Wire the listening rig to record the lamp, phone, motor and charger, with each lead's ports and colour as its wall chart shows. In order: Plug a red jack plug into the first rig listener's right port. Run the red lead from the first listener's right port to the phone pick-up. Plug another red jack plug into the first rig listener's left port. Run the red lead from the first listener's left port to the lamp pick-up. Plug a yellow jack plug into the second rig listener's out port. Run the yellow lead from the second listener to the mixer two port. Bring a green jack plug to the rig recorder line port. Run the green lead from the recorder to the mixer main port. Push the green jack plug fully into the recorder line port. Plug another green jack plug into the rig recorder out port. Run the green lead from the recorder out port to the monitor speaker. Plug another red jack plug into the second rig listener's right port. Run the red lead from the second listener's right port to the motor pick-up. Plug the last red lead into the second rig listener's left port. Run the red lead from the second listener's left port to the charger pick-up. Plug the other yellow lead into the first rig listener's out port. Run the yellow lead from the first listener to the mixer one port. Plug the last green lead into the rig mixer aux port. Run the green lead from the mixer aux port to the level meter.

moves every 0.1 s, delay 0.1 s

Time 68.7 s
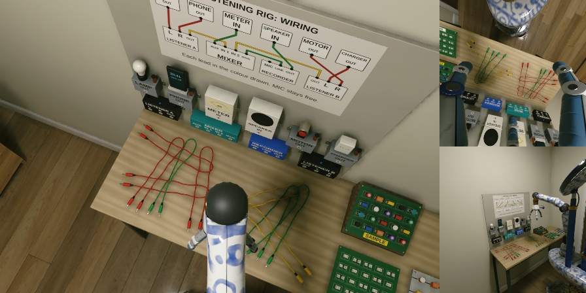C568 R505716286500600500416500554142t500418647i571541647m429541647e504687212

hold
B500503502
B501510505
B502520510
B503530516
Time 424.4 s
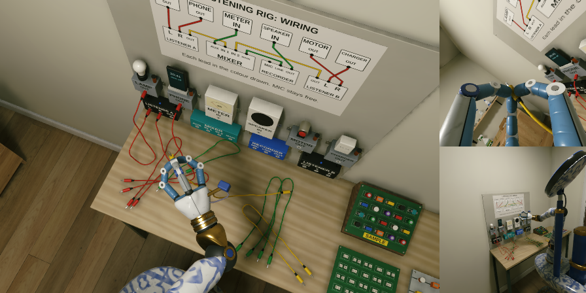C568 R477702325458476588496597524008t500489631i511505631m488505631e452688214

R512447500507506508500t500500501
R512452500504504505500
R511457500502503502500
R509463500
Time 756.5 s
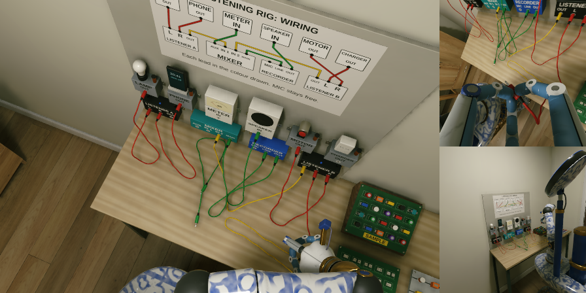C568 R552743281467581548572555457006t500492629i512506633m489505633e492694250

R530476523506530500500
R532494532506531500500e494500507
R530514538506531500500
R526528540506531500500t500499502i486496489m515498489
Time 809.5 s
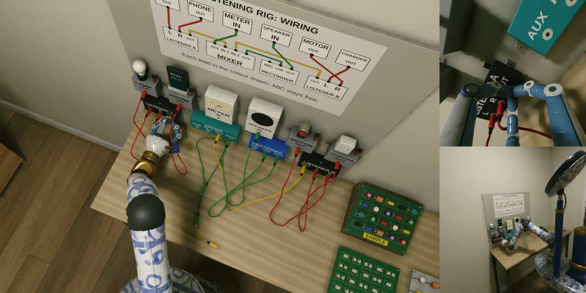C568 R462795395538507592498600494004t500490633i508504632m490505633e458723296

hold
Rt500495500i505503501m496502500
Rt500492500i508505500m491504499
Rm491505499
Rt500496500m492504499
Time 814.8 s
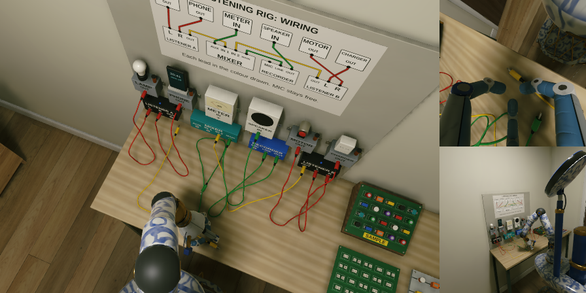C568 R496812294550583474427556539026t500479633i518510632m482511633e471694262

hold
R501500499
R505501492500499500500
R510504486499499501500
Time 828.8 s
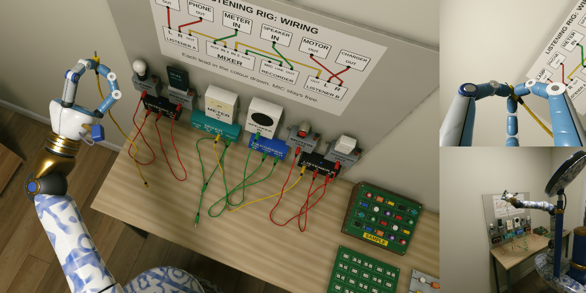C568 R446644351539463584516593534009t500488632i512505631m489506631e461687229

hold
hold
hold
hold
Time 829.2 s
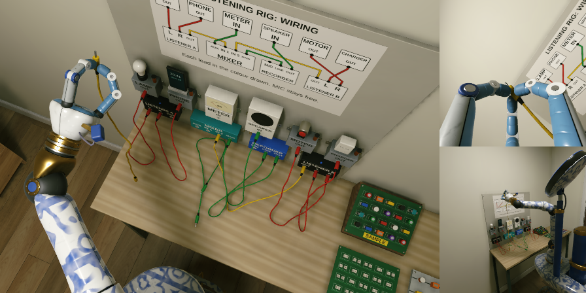C568 R446644351539463584516593534009t500488632i512505631m489506631e461687229

hold
hold
Rt500500501
Ri482497486
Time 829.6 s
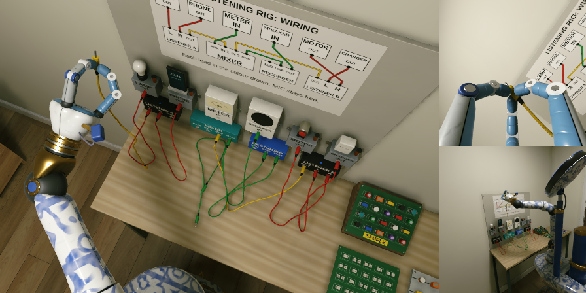C568 R446644351539463584516593534009t500488632i512505631m489506631e461687229

hold
R502503496
R504510489
R507519481500501500500
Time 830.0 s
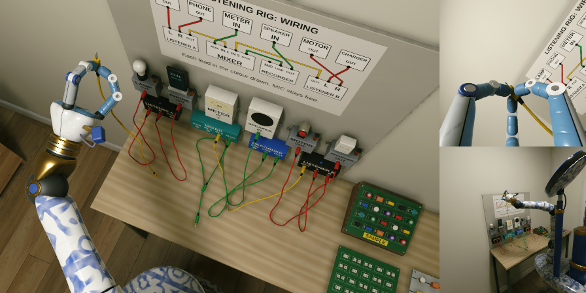C568 R447645350539462584516593534009t500487632i512505631m489506632e461686228

R510528477500502500500
R512533476
R513534475499503501500
R512529477499503501500
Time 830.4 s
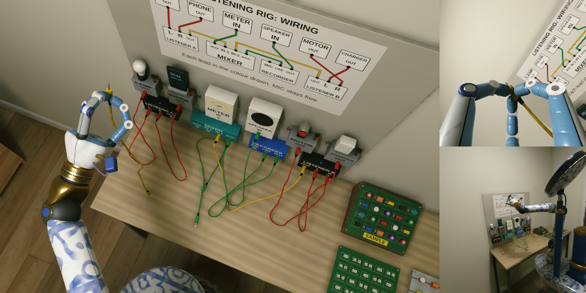C568 R452660338541462583517592534009t500487632i512505631m489506632e462688213

R509519482499502500500m517498489
R508510486499502500500
R507501488500502501500
R507494490500503501500
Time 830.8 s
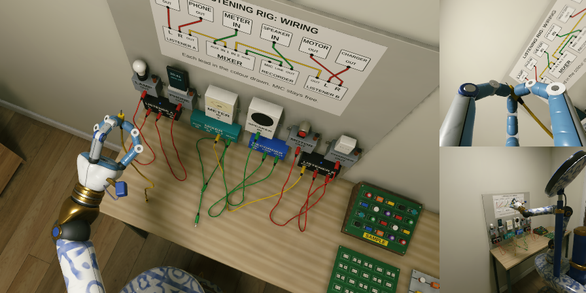C568 R455665332543462582518593533009t500487632i512505632m489506632e462689206

R508484491499503500500
R509476491499502500500
R509471490500502500500
R506477492500502500500
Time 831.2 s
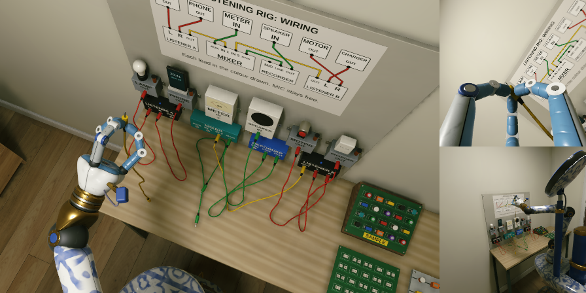C568 R459657327546463581519593532009t500487632i512505632m489506632e462690203

R503489496
hold
hold
hold
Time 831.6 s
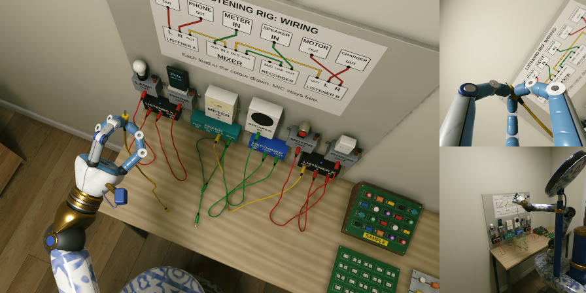C568 R460653326547463580519593532009t500487632i512505632m489506632e462690202

hold
hold
hold
hold
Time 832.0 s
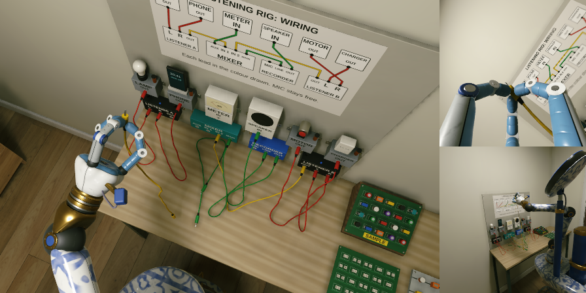C568 R460653326547463580519593532009t500487632i512505632m489506632e462690202

hold
Rt500500499
hold
hold
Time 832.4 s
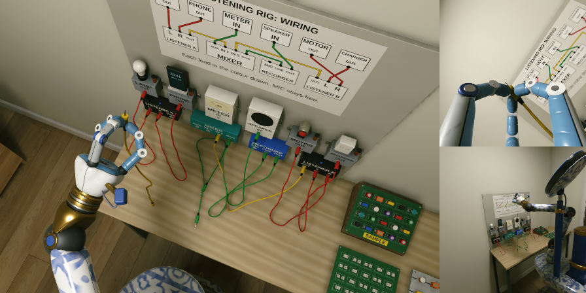C568 R460653326547463580519593532009t500487632i512505631m489506632e462690202

Rt500501500
hold
hold
hold
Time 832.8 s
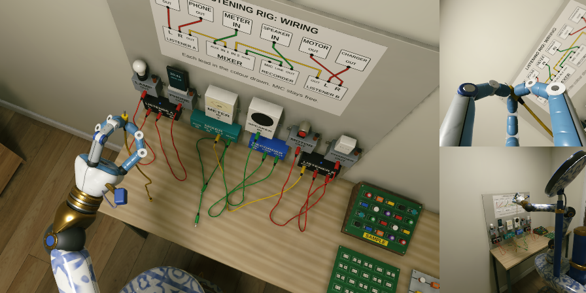C568 R460653326547463580519593532009t500487632i512505631m489506632e462690202

hold
hold
hold
hold
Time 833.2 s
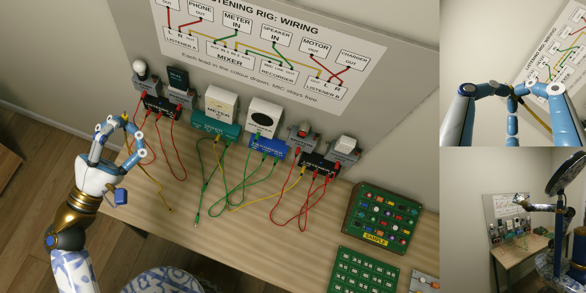C568 R460653326547463580519593532009t500487632i512505631m489506632e462690202

hold
hold
hold
hold
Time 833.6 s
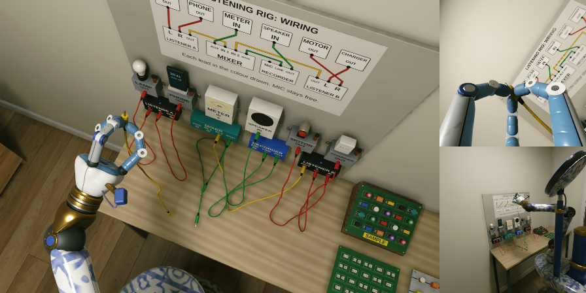C568 R460653326547463580519593532009t500487632i512505631m489506632e462690202

Rt500500501
hold
hold
hold
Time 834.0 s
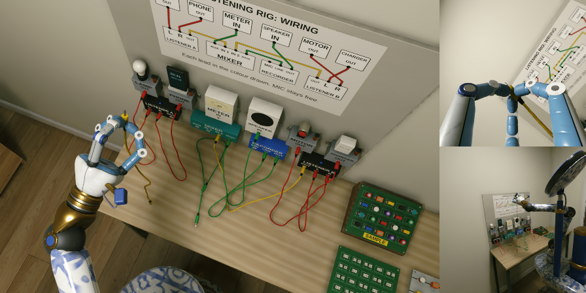C568 R460653326547463580519593532009t500487632i512505631m489506632e462690202

hold
hold
hold
hold
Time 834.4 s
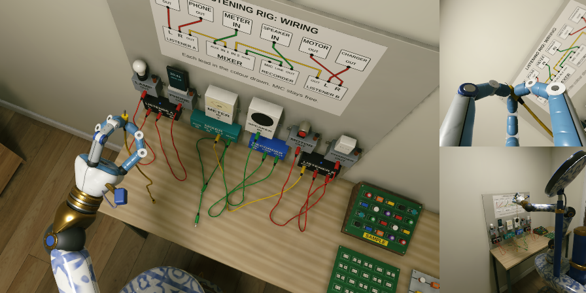C568 R460653326547463580519593532009t500487632i512505631m489506632e462690202

hold
hold
hold
hold
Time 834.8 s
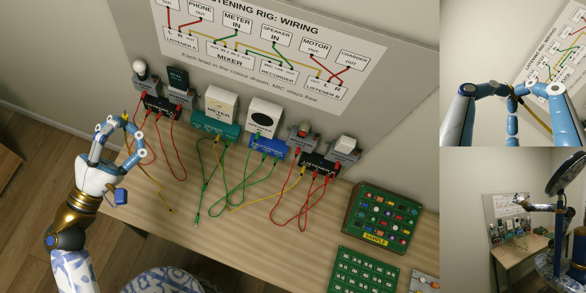C568 R460653326547463580519593532009t500487632i512505631m489506632e462690202

hold
hold
hold
hold
